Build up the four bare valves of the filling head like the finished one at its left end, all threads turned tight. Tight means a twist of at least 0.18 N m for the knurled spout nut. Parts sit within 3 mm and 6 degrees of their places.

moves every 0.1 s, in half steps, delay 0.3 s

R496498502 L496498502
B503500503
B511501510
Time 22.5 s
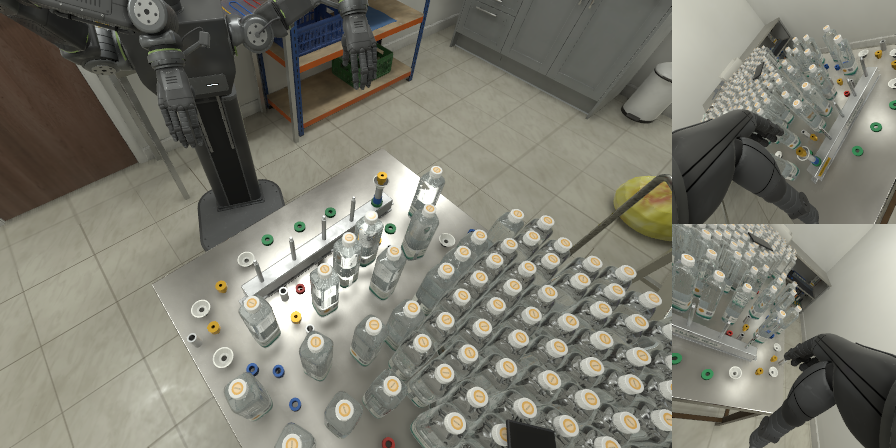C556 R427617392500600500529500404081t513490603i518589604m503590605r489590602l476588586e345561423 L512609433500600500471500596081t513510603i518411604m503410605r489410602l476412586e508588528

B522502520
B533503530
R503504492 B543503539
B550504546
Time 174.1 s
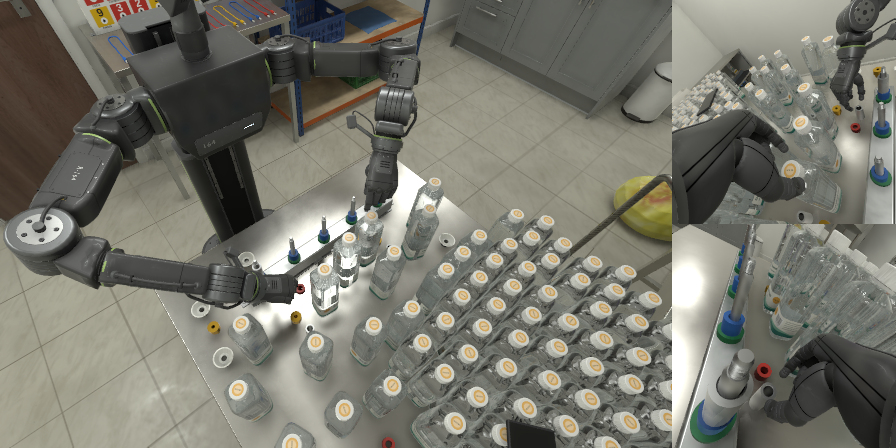C556 R471690331497598519599500516018t512518604i513561605m506537562r492534555l482532550e380622324 L520643366486599501504500600021t513484605i513437606m505464562r492466555l482467550e542615460

R498514504i500496500e508506499 Le500506496
R498504502i500496500e504502500
Rt500503500i500496500e502502500
R498500502i500496500
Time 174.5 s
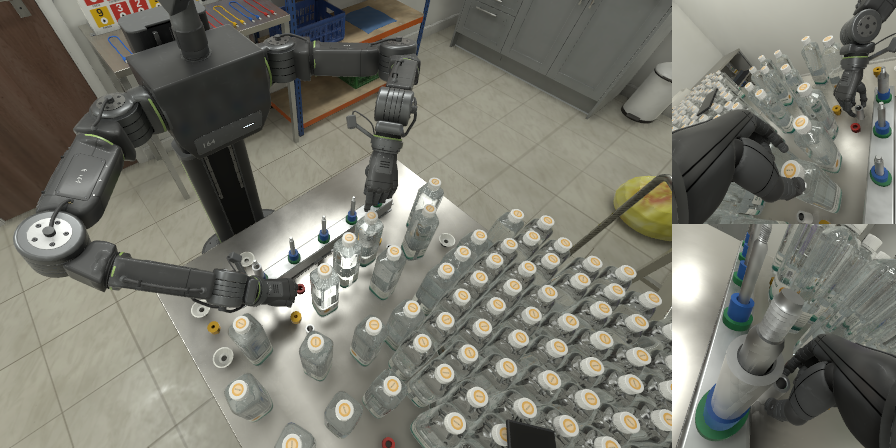C556 R471696332497598519599500516015t512520604i513559605m506537562r492534555l482532550e382624324 L520643366486599501504500600021t513484605i513437606m505464562r492466555l482467550e542615461

Rt500503500i500496500
Rt500503500i500499500
Rt500502500i500497499
R498484502500502500500t501506499i501493498m500500498r500500498l500501498
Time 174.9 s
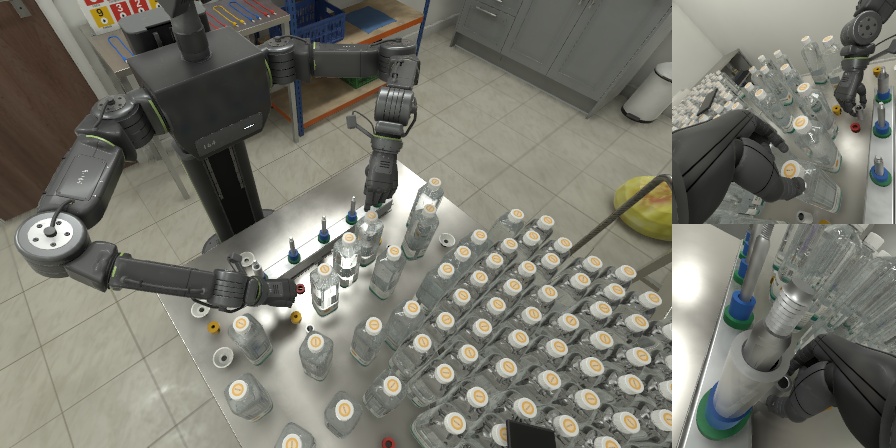C556 R471697332497598519599500516010t513523604i513555605m506537562r492534555l482532550e382625324 L520643366486599501504500600021t513484605i513437606m505464562r492466555l482467550e542615460

R498456502m500500497l501500498
R500422506500504500500t501507498r500500497l501500498
R501390514500506500500i501493498m500500497l501500498
R504372526500510500500t500508498r500500498
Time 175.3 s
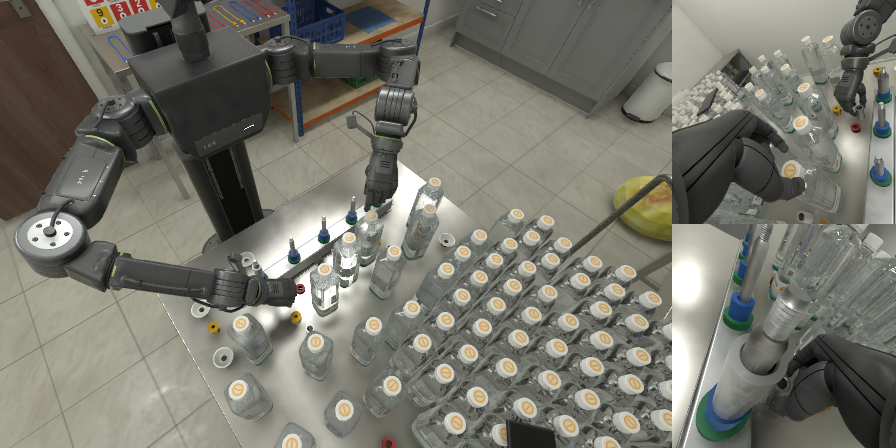C556 R471696332497598519599500516009t513524604i513553605m506537561r492534554l482533549e382625324 L520643366486599501504500600021t513484605i513437606m505464562r492466555l482467550e542615460

R507364540500514500500t500509498i501491498m500500497r500500498l500500498e489422507
R511368555500516500500t501510497i502490497r500500498l500500498
R514372569500516500500t501512497i502488497m500500498r500500498
R517382579500514502500t501513496i502487496m500500498r500500498l500501498
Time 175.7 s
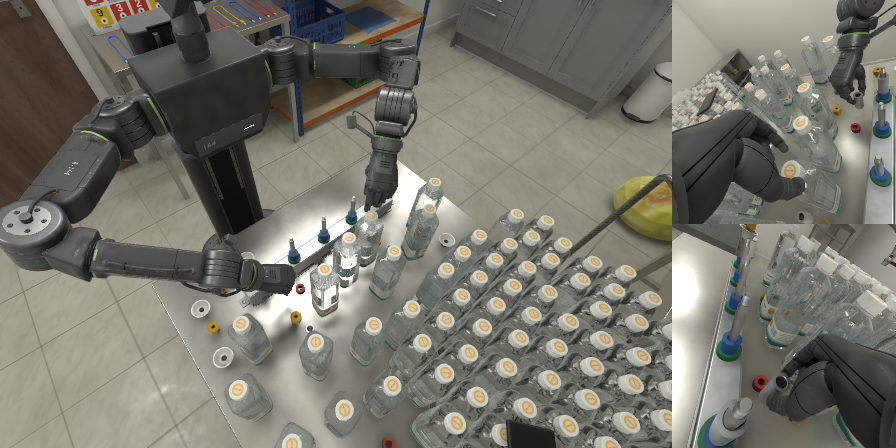C556 R471681333498598519599500513008t513524604i513553605m506537558r492534552l483533547e379617324 L520643366486599501504500600021t513484605i513437606m505464562r492466555l482467550e542615460

R519394587500512502500t502514496i502486495m500500498r500501498e521426516
R517428579500510500500t502515496i502485495m500500498e529440516
R513480561502508500500r500501499l500501499
R507514536r500501499
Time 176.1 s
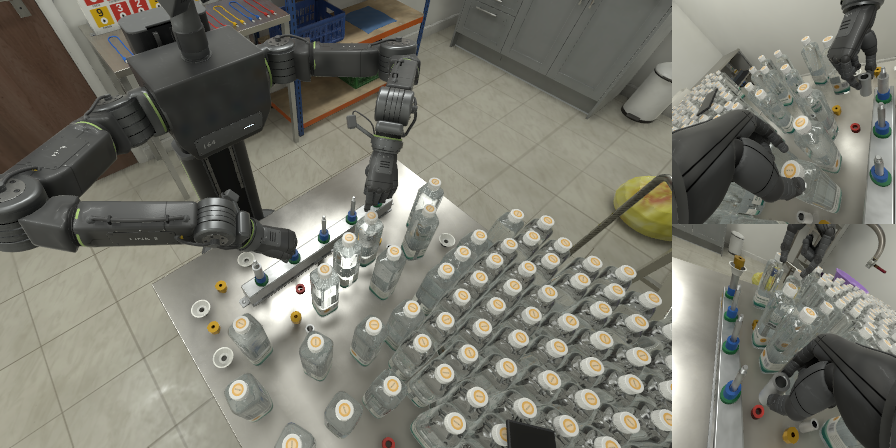C556 R474658345499598518600500503007t512525604i513553605m506537555r492533549l482533545e378604326 L520643366486599501504500600021t513484605i513437606m505464562r492466555l482467550e542615460

R501522518
R499512506
hold
Rr499501499
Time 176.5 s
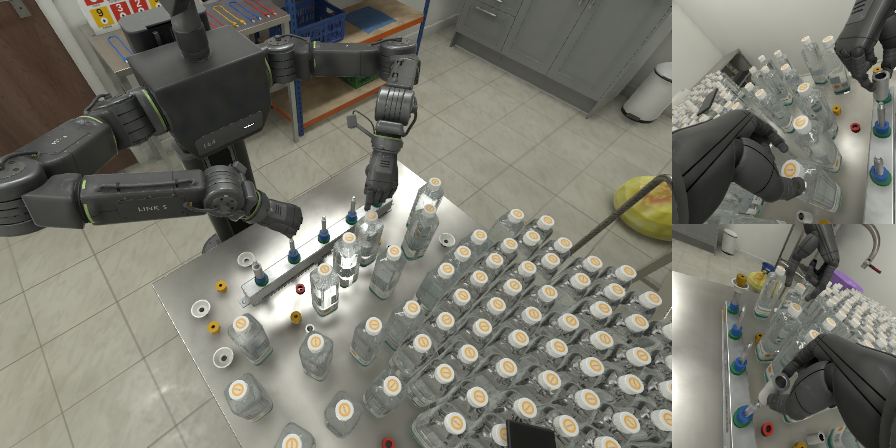C556 R477654354500598519600500499007t513525604i513552605m506537553r492535548l482535543e382597327 L520643366486599501504500600021t513484605i513437606m505464562r492466555l482467550e542615460

hold
R498500502
R500510500
R500520500
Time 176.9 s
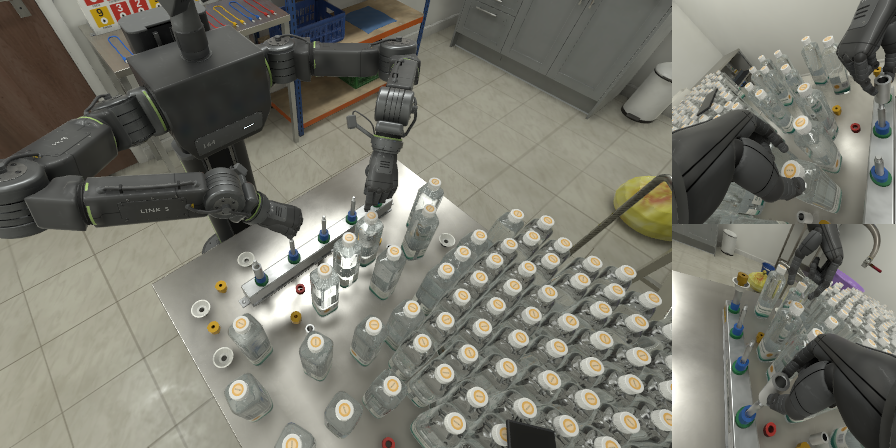C556 R477655354500598519600500499007t513525604i513552605m506537553r492535547l482535543e382597327 L520643366486599501504500600021t513484605i513437606m505464562r492466555l482467550e542615460

R500528500
R498532500
R498536500
R498540502
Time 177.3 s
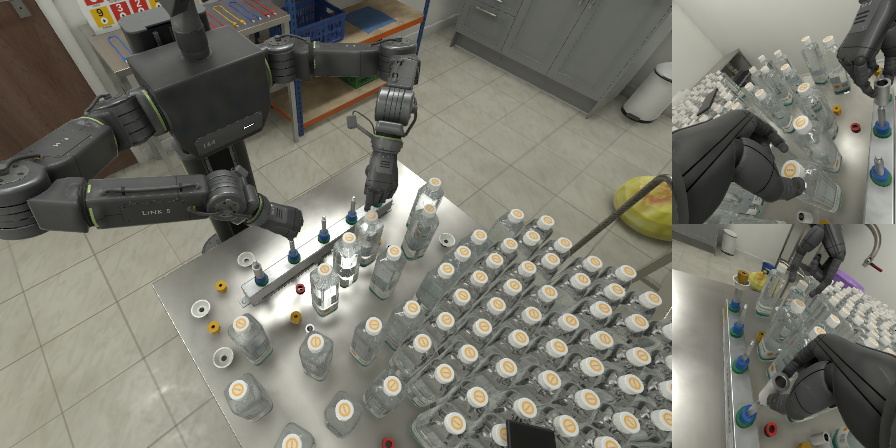C556 R477657354500598519600500499007t513525604i513552605m506537553r491536547l482535543e382598327 L520643366486599501504500600021t513484605i513437606m505464562r492466555l482467550e542615460

R498548502e516514497
R498554502
R498560502
R498560502
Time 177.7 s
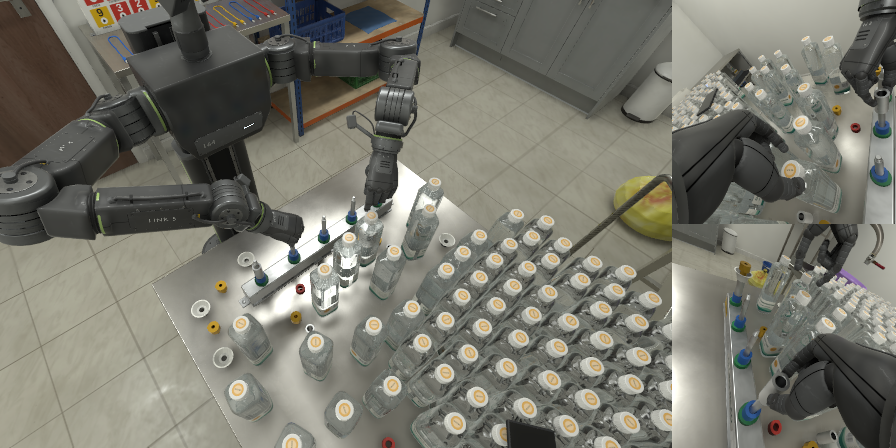C556 R477663354500598519600500499007t513525604i513552605m506537553r491536547l482535543e384600326 L520643366486599501504500600021t513484605i513437606m505464562r492466555l482467550e542615460

R498550502
R498536502
hold
R498508502
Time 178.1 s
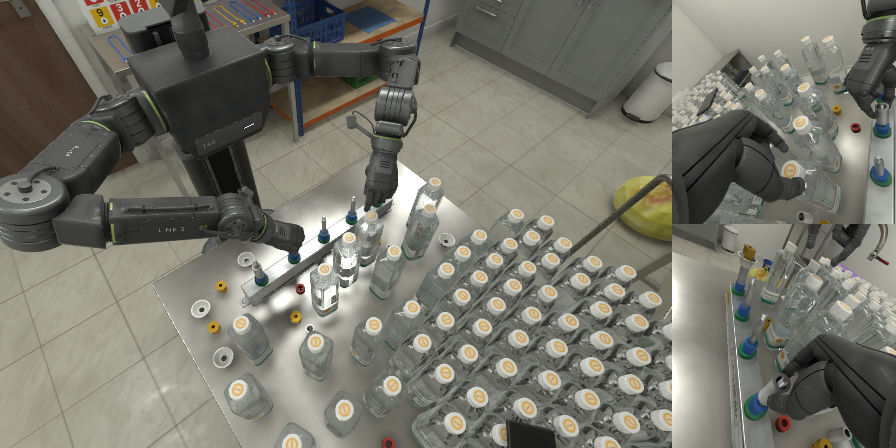C556 R477673354500598519600500499007t512525604i513552605m506537553r491536547l482535543e386604326 L520643365486599501504500600021t513484605i513437606m505464562r492466555l482467550e542615460

hold
hold
R500504502t502512497i502489497
Rt501504499i501496499
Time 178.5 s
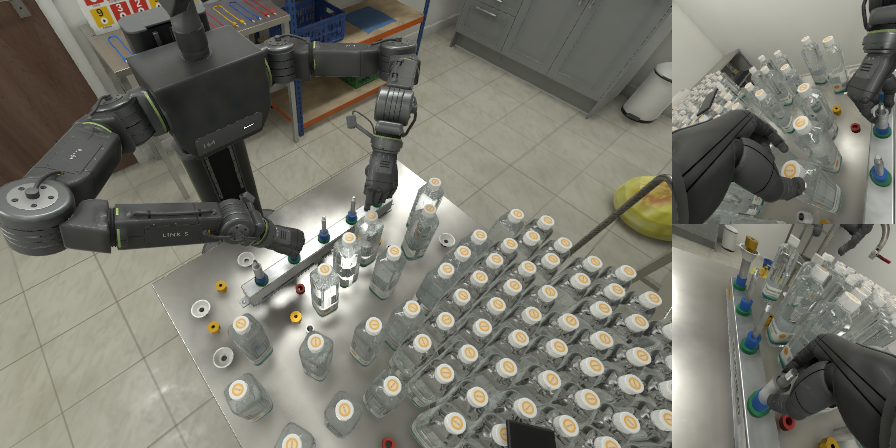C556 R477676354500598519600500499007t512525604i513552605m506537553r491536547l482535543e387606325 L520643366486599501504500600021t513484605i513437606m505464562r492466555l482467550e542615460

Rt500499500i500501500
R498498502t500499500i500502500
R498470502500506500500t500499500i500502500
R498434500502514498500t500501500i499500500
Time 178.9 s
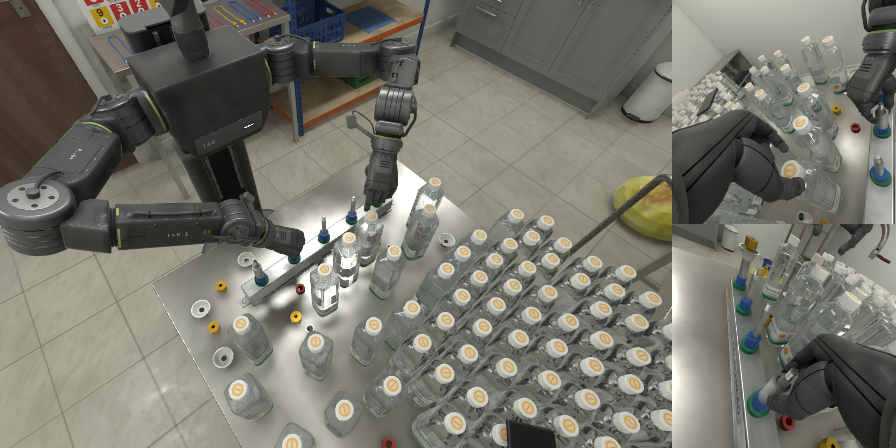C556 R477676354500598519600500499008t512524605i513552605m506537553r491536547l482535543e387606325 L520643366486599501504500600021t513484605i513437606m505464562r492466555l482467550e542615460

R501402486504528496500t500498500i500503500e473454510
R503390470507542493500t501493500i500507500m500499503r500500501l500500501e465450513
R509400445509552491500t500494500r500498505l501498503e469458513
R516420422511560491500m499500506r500499504l500498505
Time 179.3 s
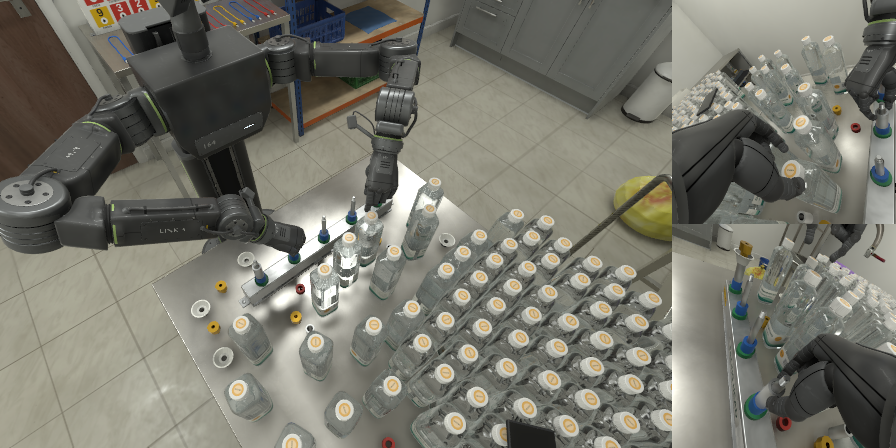C556 R477673354501598520600500496011t512522605i513554605m506537553r491536547l482535543e386604325 L520643365486599501504500600021t513484605i513437606m505464562r492466555l482467550e542615460

R520446406513562491500t500499500m499500505l500499503
R522468398513566491500m500500505r500500502
R521488396511566489500m500500503l501500501
R519504396511568489500r500500502e514510497
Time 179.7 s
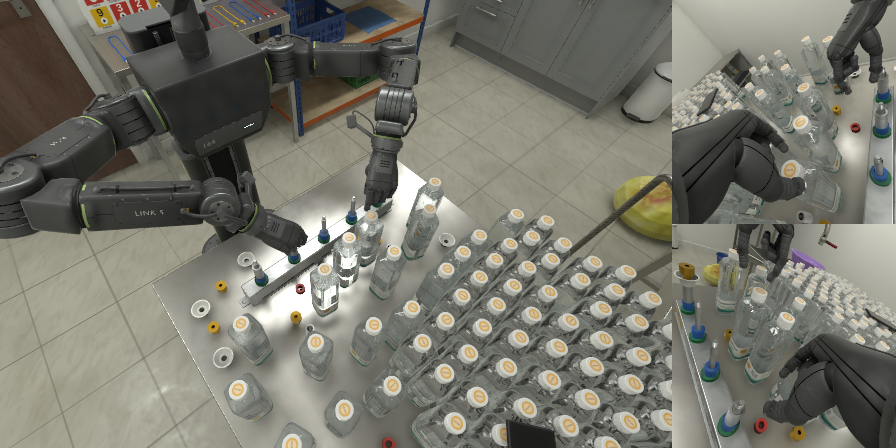C556 R479656344512597523594497466020t512517605i513561605m505536558r491534551l482533547e380597327 L520643366486599501504500600021t513484605i513437606m505464562r492466555l482467550e542615460

R520522400511566489500m500500501l500500501e522518494
R518542406511566489500r500500502l500500502e531526491
R517568420511566489500
R515588435511564491500
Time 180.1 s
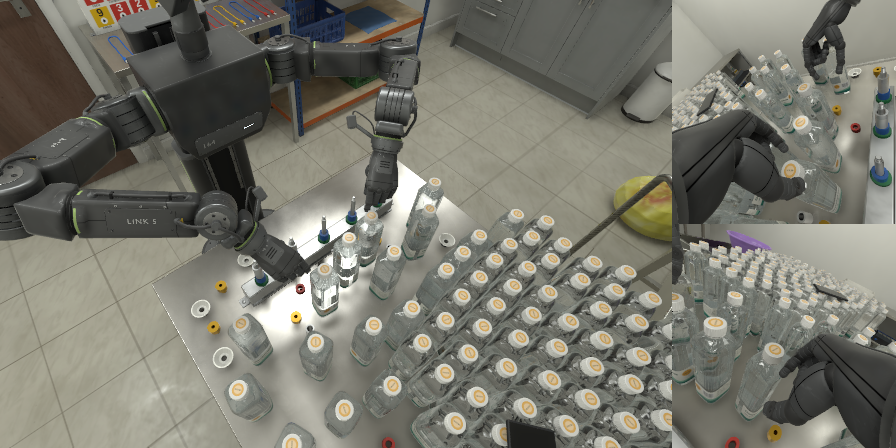C556 R483653327526594523575496434020t512516605i513562605m505536562r491534553l482533548e380598327 L520643366486599501504500600021t513484605i513437606m505464562r492466555l482467550e542615460

R508608455509560491500r500499501
R504620474507554491500e545574490
R499616488505540494500
R500600498504526496500
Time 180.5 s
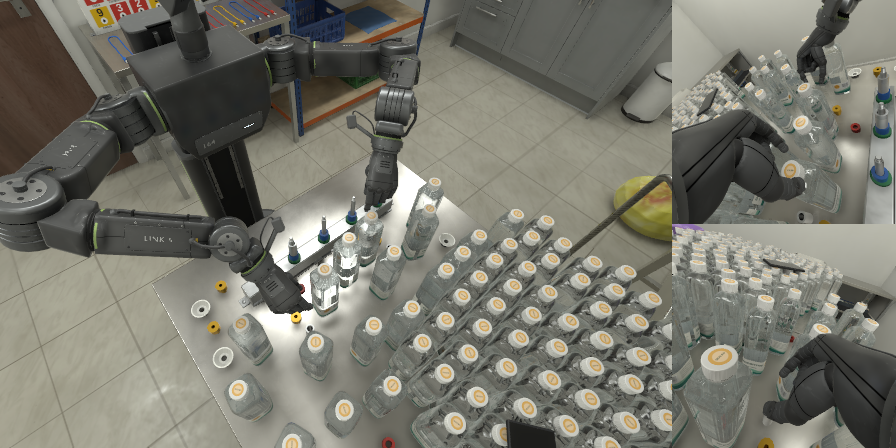C556 R487664314538591518546498411020t512516605i513562605m505536562r491534555l482533550e385603325 L520643366486599501504500600021t513484605i513437606m505464562r492466555l482467550e542615460

R498564500
R498534502
hold
hold
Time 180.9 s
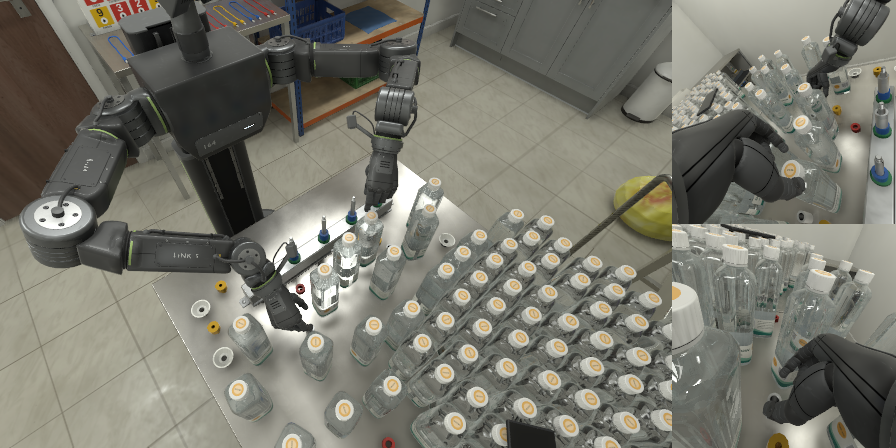C556 R487682311545589512526500403020t512516605i513562605m505536562r491533555l482533550e390615324 L520643366486599501504500600021t513484605i513437606m505464562r492466555l482467550e542615460

hold
R500518498
R500538494
R501552490
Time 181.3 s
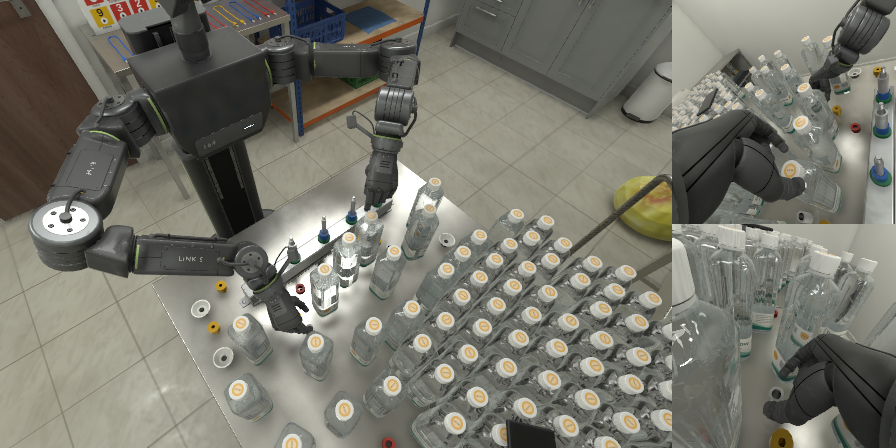C556 R487684311545589512525500403020t512516605i513562605m505536562r491533555l482533550e391617324 L520643366486599501504500600021t513484605i513437606m505464562r492466555l482467550e542615460

R501554490e518532502
R501546492e518526502
R500536494t501504500i500497500
R498524496t501506500i500495500
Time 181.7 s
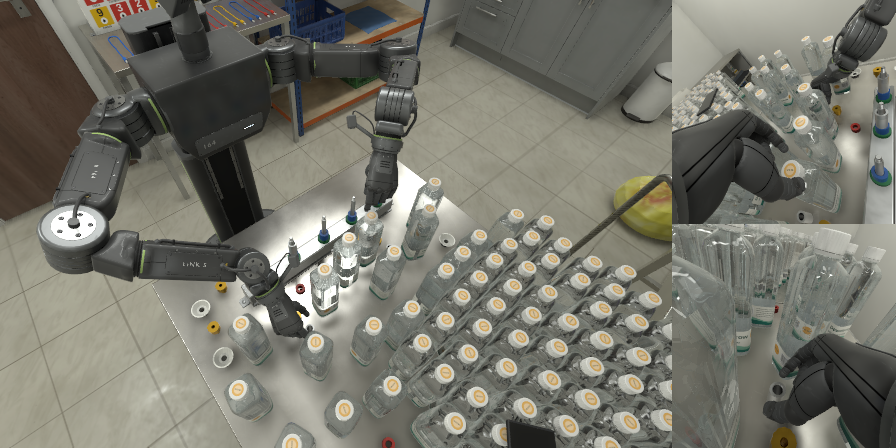C556 R488690310545589512525500403020t512516605i513562605m505536562r491533555l482533550e392621324 L520643366486599501504500600021t513484605i513437606m505464562r492466555l482467550e542615460

R498514498t500506500i500495500
Rt500505500i500494500
Rt500505500i500494500
Rt500505500i500494500
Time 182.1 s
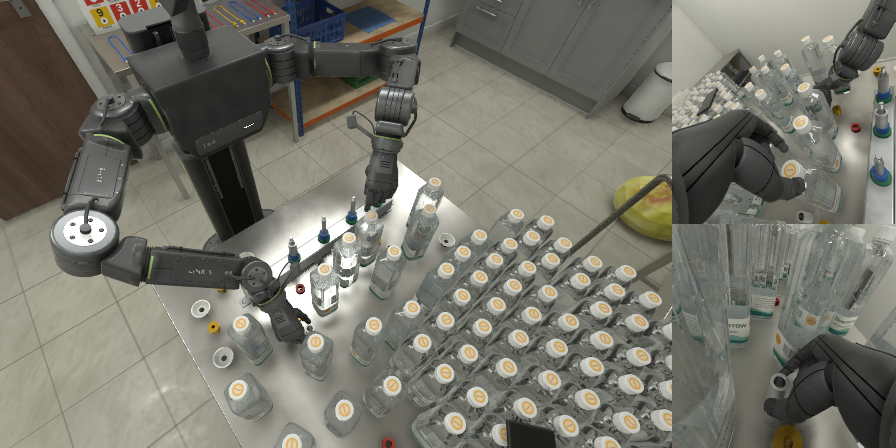C556 R488696309545589512525500403016t513519605i513559606m505536562r491533555l482533550e394624324 L520643366486599501504500600021t513484605i513437606m505464562r492466555l482467550e542615461

Rt500502499i500497499
Rt500507498i501492498m500500499r500500499l500500499
Rt501513496i502487496m500500498r500500498l501500498
R498480502t501516495i502485495m500500497r500500497
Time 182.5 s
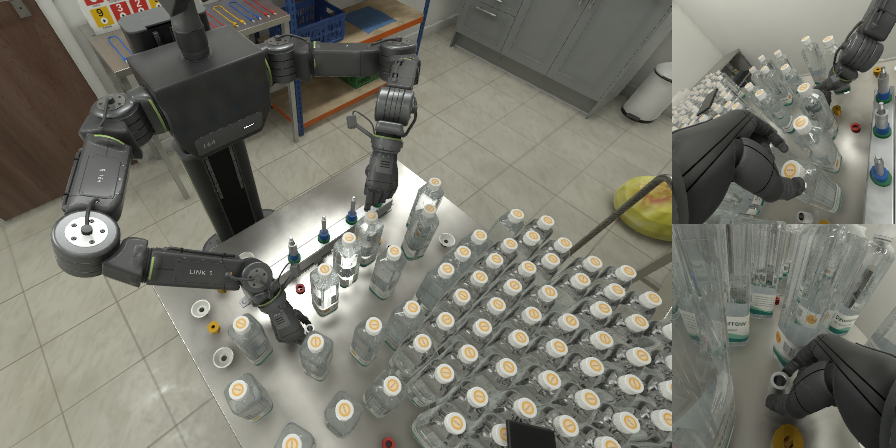C556 R488697309545589512525500403009t513524605i513554606m505536562r491533555l482533550e394625324 L520643366486599501504500600021t513484605i513437606m505464562r492466555l482467550e542615460

R498446502m500500497l501500498
R500404502t502516495i503485495m500500497r500500498l501500498e486444497 Le500502496
R498370502m500500497r500500498e478424500
R498348502500496500500r500500498l500500498e476412504
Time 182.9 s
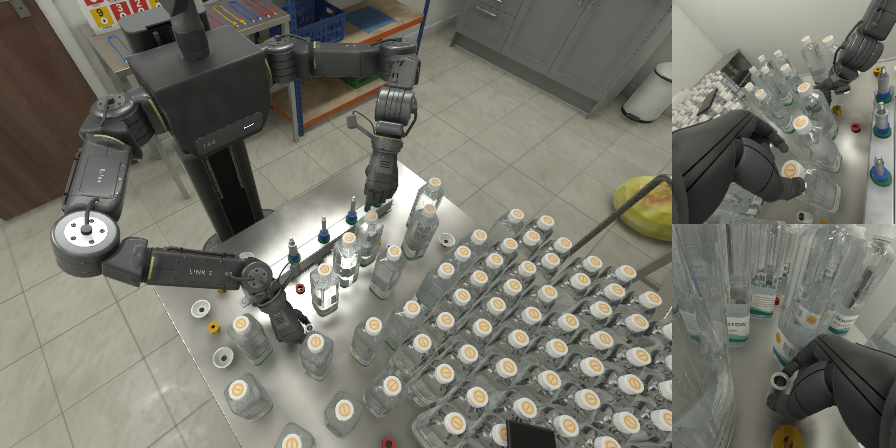C556 R488696309545589512525500403007t512525604i513553606m505536560r492533553l482533548e394625324 L520643366486599501504500600021t513484605i513437606m505464562r492466555l482467550e542615460

R498338500500488500500m500500497r500500498l500500498e473410508
R500334502500480500500e465416511
R500334504500472500500i501484494m500500498r500500498l500501498e467422515
R501340516500468498500e471430516
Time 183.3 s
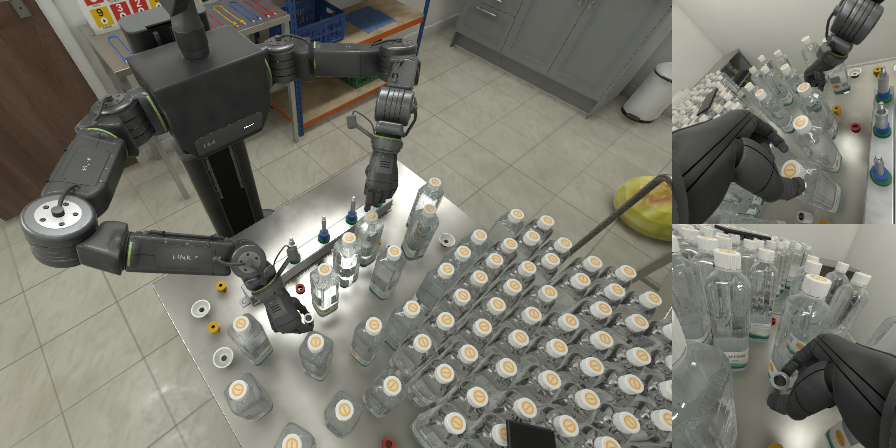C556 R488676309545589512525500403007t512525604i514553606m506536556r492533551l482533546e391614324 L520643366486599501504500600021t513484605i513437606m505464562r492466555l482467550e542615460

R503348538500466498500m500501498r500501498
R508376572500464498500
R511422607500462500500
R515472633500464500500
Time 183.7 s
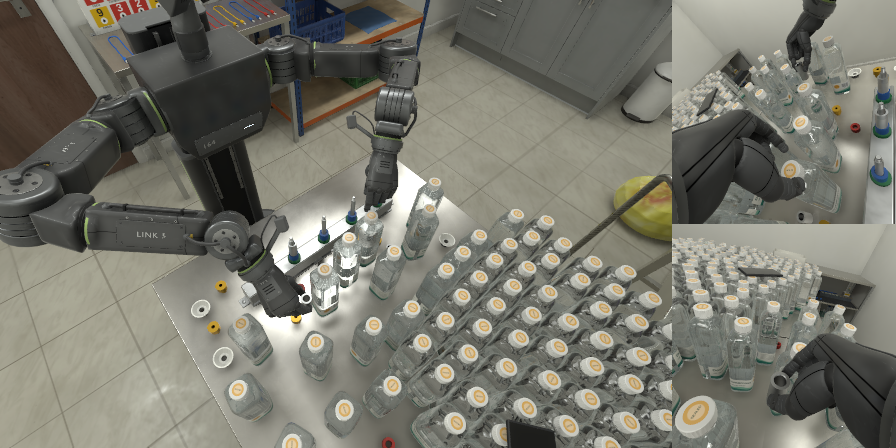C556 R488650310543588518539500408007t512525604i513553605m506536554r492533549l482534544e385601326 L520643366486599501504500600021t513484605i513437606m505464562r492466555l482467550e542616460

R516518645500464500500e524492504
R518546649500468500500
R517560651502472500500
R516566649502480502500
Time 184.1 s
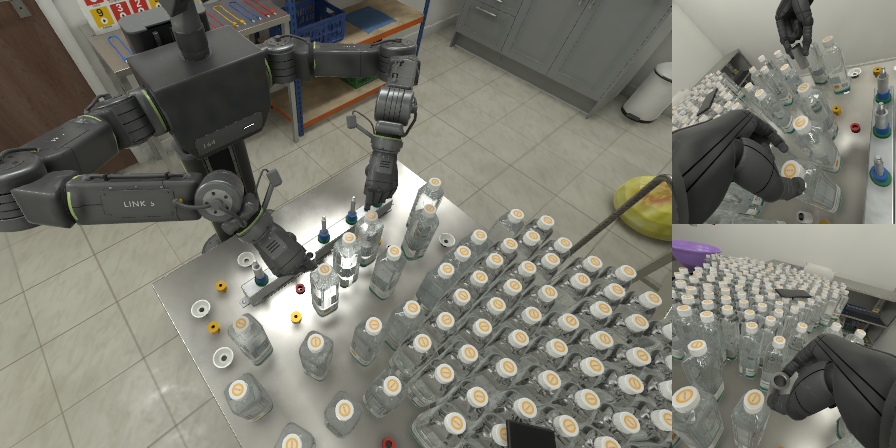C556 R490637327539588526557499418007t512525604i513553605m506537553r492534548l482534544e383594328 L520643366486599501504500600021t513484605i513437606m505464562r492466555l482467550e542616460

R514566647
R513560635502494500500
R510550618e577516510
R507536586
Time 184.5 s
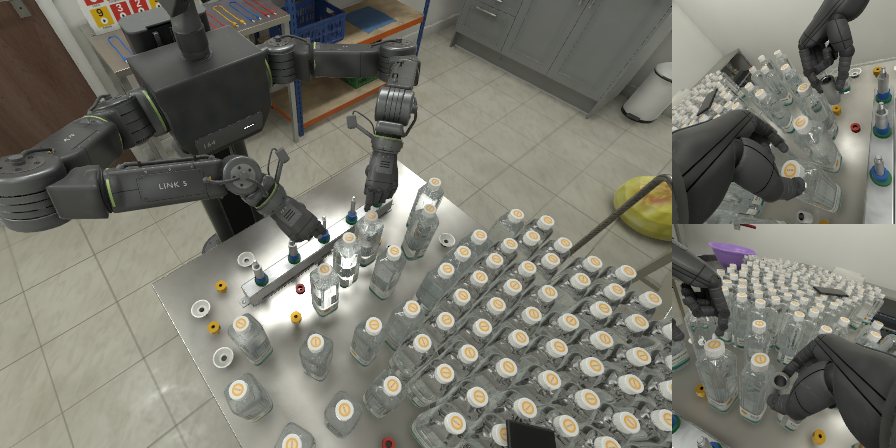C556 R493645348535589531568500426007t512525604i513553605m506537553r492534548l482534544e390595328 L520643366486599501504500600021t513484605i513437606m505464562r492466555l482467550e542616460

R502520548
hold
hold
R496498502500498500500t504516495r500501499l500501499
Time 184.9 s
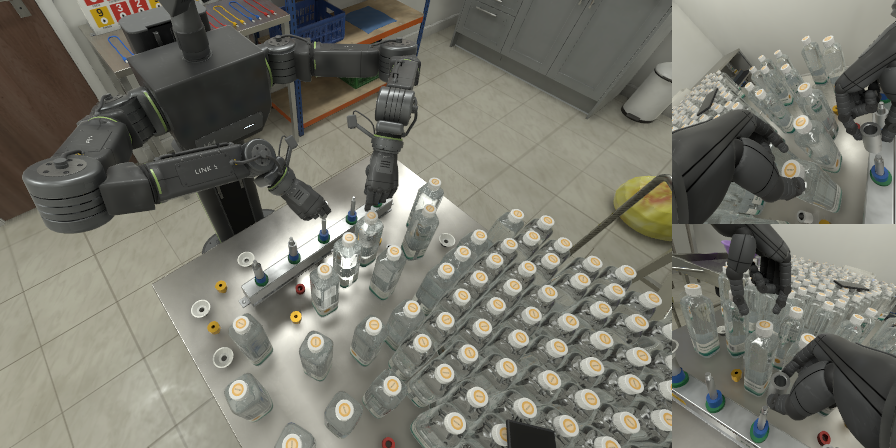C556 R495655368534588533569500428007t512525604i513553605m506537553r492534548l482534544e402597330 L520643366486599501504500600021t513484605i513437606m505464562r492466555l482467550e542616460

hold
hold
R500504498
R502510496t501516495r499501500
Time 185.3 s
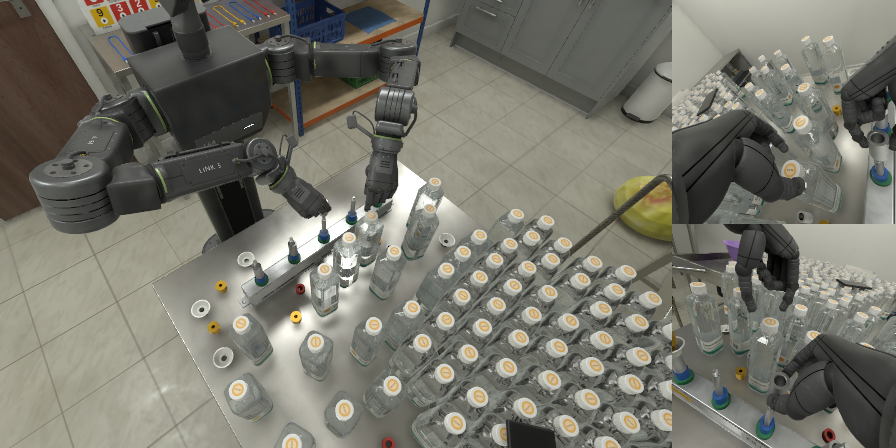C556 R495655370534588533570500428007t512525604i513553605m506537553r492534548l482534543e404598330 L520643366486599501504500600021t513484605i513437606m505464562r492466555l482467550e542616460

R500514496
R500516498
R498522500
R498528502
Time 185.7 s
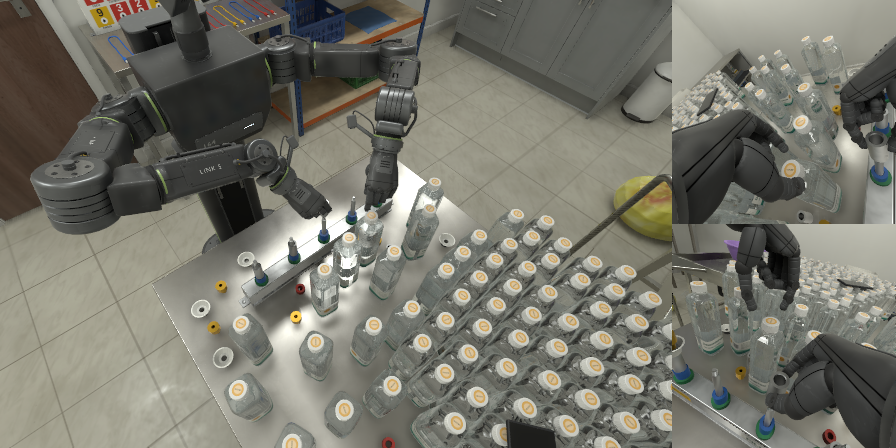C556 R496656370533588533570500429007t514525604i513553605m506537553r492535547l482535543e404598330 L520643366486599501504500600021t513484605i513437606m505464562r492466555l482467550e542616460

R496534502
R496538502e510522497
R498546500
R498554500
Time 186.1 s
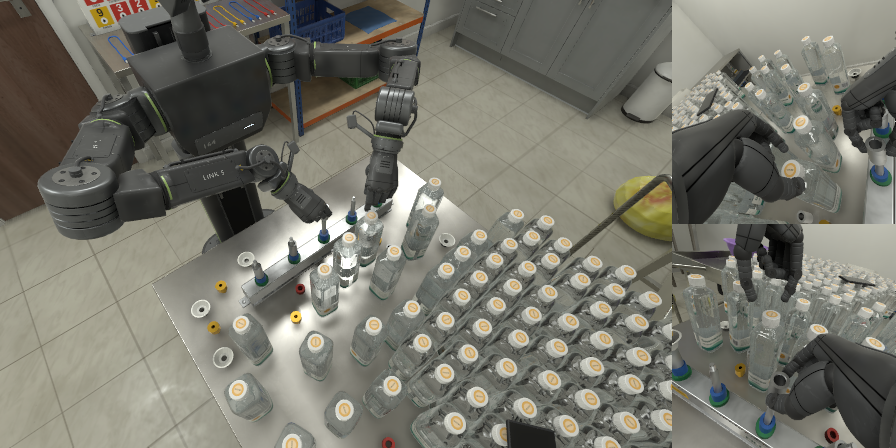C556 R496660369533588533570500429007t514525604i513553605m506537553r491536547l482535543e405601329 L520643366486599501504500600021t513484605i513437606m505464562r492466555l482467550e542616460

R498560500
R498560500
R498550500
R498536500
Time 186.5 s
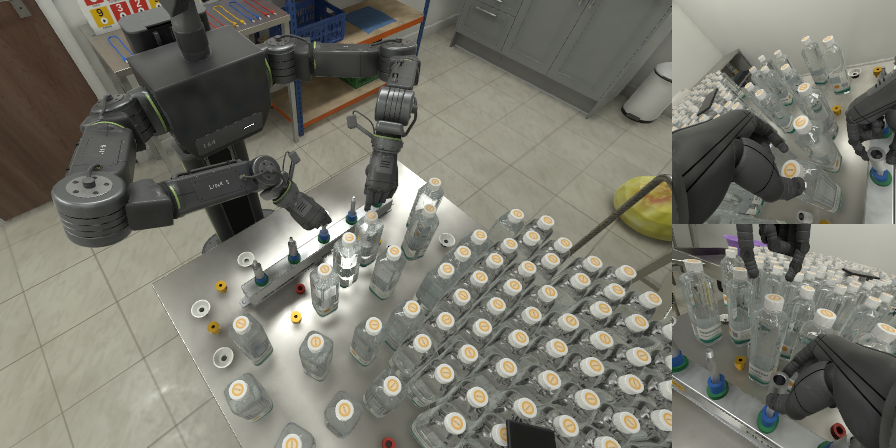C556 R496668369533588533570500429007t514525604i513552605m506537553r491536547l482535543e407605329 L520643366486599501504500600021t513484605i513437606m505464562r492466555l482467550e542616460

R498520500e504510500
hold
hold
hold
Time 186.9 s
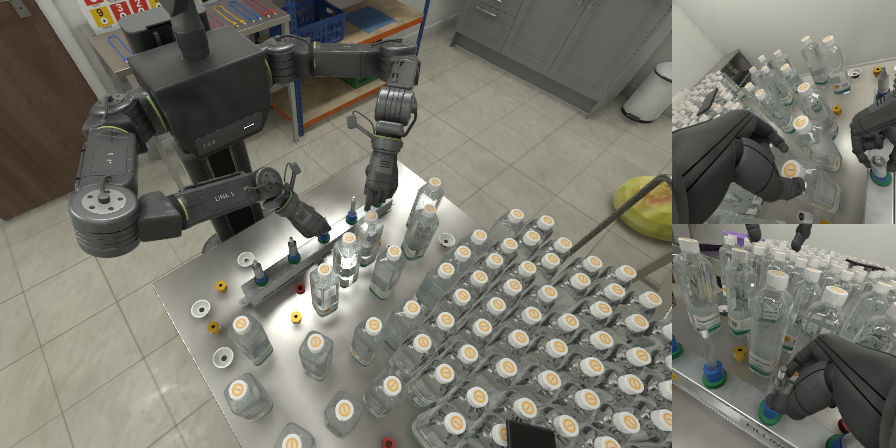C556 R496676369533588533570500429008t513525605i513552605m506537553r491536547l482535543e408612328 L520643366486599501504500600021t513484605i513437606m505464562r492466555l482467550e542616460

hold
Rt500508498i501493498 L522500502500492498500t500503500i500498500
R498502500t499500500i500500501 L550500504501482494500
Rt500499500i500501500 L581500505501470492500t500503500
